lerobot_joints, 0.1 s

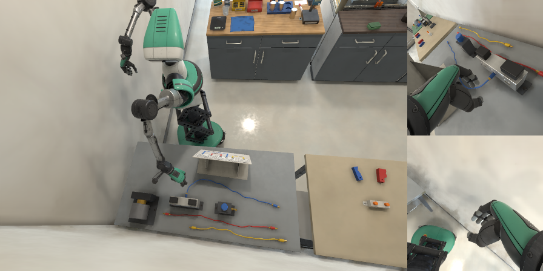R joints -7 136 49 133 125 -69 79, 292 -100 412, -25 13 -96, 95 -15 -27, 29, tips 15 25 124, 21 69 126, 4 69 125, -12 70 122, -28 72 109. L joints 147 31 125 111 -54 24 -45, 154 653 149, 14 4 -99, 77 -63 8, 30, tips 15 -25 124, 24 -69 125, 7 -69 125, -10 -40 66, -21 -39 60. Torso joints 366. Base. Camera -81 954 1355, 1 -43 -90, -97 22 -11
{"right_j1.pos": -6.8, "right_j2.pos": 136.4, "right_j3.pos": 48.6, "right_j4.pos": 132.8, "right_j5.pos": 125.2, "right_j6.pos": -68.9, "right_j7.pos": 78.6, "right_grip.pos": 30, "right_thumb_x.pos": 14.9, "right_thumb_y.pos": 24.8, "right_thumb_z.pos": 124.3, "right_index_x.pos": 21.0, "right_index_y.pos": 68.9, "right_index_z.pos": 125.5, "right_middle_x.pos": 4.0, "right_middle_y.pos": 69.2, "right_middle_z.pos": 125.3, "right_ring_x.pos": -12.4, "right_ring_y.pos": 69.8, "right_ring_z.pos": 121.7, "right_little_x.pos": -27.7, "right_little_y.pos": 71.8, "right_little_z.pos": 109.3, "left_j1.pos": 147.2, "left_j2.pos": 31.3, "left_j3.pos": 125.4, "left_j4.pos": 110.9, "left_j5.pos": -53.6, "left_j6.pos": 23.9, "left_j7.pos": -45.5, "left_grip.pos": 31, "left_thumb_x.pos": 15.2, "left_thumb_y.pos": -24.6, "left_thumb_z.pos": 124.0, "left_index_x.pos": 23.6, "left_index_y.pos": -69.3, "left_index_z.pos": 125.1, "left_middle_x.pos": 6.6, "left_middle_y.pos": -69.2, "left_middle_z.pos": 124.8, "left_ring_x.pos": -9.6, "left_ring_y.pos": -39.9, "left_ring_z.pos": 66.0, "left_little_x.pos": -21.5, "left_little_y.pos": -39.1, "left_little_z.pos": 59.7, "t1.pos": 366.0, "forward.pos": 0.0, "left.pos": 0.0, "turn_left.pos": 0.0}

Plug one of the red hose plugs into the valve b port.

{"right_j1.pos": -6.8, "right_j2.pos": 136.4, "right_j3.pos": 48.6, "right_j4.pos": 132.8, "right_j5.pos": 125.2, "right_j6.pos": -68.9, "right_j7.pos": 78.5, "right_grip.pos": 30, "right_thumb_x.pos": 15.1, "right_thumb_y.pos": 25.0, "right_thumb_z.pos": 124.5, "right_index_x.pos": 20.9, "right_index_y.pos": 68.6, "right_index_z.pos": 125.6, "right_middle_x.pos": 4.1, "right_middle_y.pos": 68.6, "right_middle_z.pos": 125.4, "right_ring_x.pos": -12.5, "right_ring_y.pos": 70.6, "right_ring_z.pos": 121.7, "right_little_x.pos": -27.6, "right_little_y.pos": 71.7, "right_little_z.pos": 109.3, "left_j1.pos": 145.3, "left_j2.pos": 27.4, "left_j3.pos": 126.2, "left_j4.pos": 112.4, "left_j5.pos": -57.3, "left_j6.pos": 19.6, "left_j7.pos": -47.7, "left_grip.pos": 31, "left_thumb_x.pos": 15.4, "left_thumb_y.pos": -24.8, "left_thumb_z.pos": 124.0, "left_index_x.pos": 23.7, "left_index_y.pos": -70.1, "left_index_z.pos": 125.4, "left_middle_x.pos": 6.6, "left_middle_y.pos": -69.3, "left_middle_z.pos": 124.8, "left_ring_x.pos": -9.6, "left_ring_y.pos": -39.8, "left_ring_z.pos": 66.0, "left_little_x.pos": -21.0, "left_little_y.pos": -39.3, "left_little_z.pos": 59.1, "t1.pos": 366.0, "forward.pos": 0.0, "left.pos": 0.1, "turn_left.pos": 0.0}
